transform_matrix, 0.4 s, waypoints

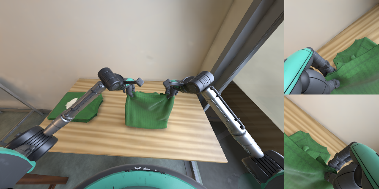R 450 -122 1069, 4 12 -99, 99 14 5, 0, tips 17 42 123, 21 57 126, 5 56 126, -13 48 122, -28 50 109. L 452 80 1070, 5 -11 -99, -99 13 -6, 0, tips 16 -37 124, 22 -53 126, 5 -53 127, -13 -47 122, -28 -49 109. Base. Head 3 46. Camera 86 4 1455, 69 4 -72, 5 -100 0
right matrix: -0.144 0.989 0.037 0.450 0.983 0.138 0.120 -0.122 0.113 0.053 -0.992 1.069; gripper: 0.000; thumb: 0.017 0.042 0.123; index: 0.021 0.057 0.126; middle: 0.005 0.056 0.126; ring: -0.013 0.048 0.122; little: -0.028 0.050 0.109
left matrix: -0.132 -0.990 0.046 0.452 -0.986 0.126 -0.112 0.080 0.105 -0.060 -0.993 1.070; gripper: 0.000; thumb: 0.016 -0.037 0.124; index: 0.022 -0.053 0.126; middle: 0.005 -0.053 0.127; ring: -0.013 -0.047 0.122; little: -0.028 -0.049 0.109
base: 0.000 0.000 0.000
head: 0.051 0.798

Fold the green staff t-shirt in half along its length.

right matrix: -0.143 0.989 0.026 0.498 0.984 0.139 0.112 -0.122 0.108 0.041 -0.993 1.055; thumb: 0.021 0.077 0.102; index: 0.019 0.030 0.114; middle: 0.005 0.043 0.119; ring: -0.013 0.049 0.122; little: -0.028 0.049 0.109
left matrix: -0.128 -0.991 0.032 0.501 -0.986 0.124 -0.113 0.081 0.108 -0.046 -0.993 1.056; thumb: 0.021 -0.078 0.101; index: 0.019 -0.026 0.113; middle: 0.005 -0.037 0.118
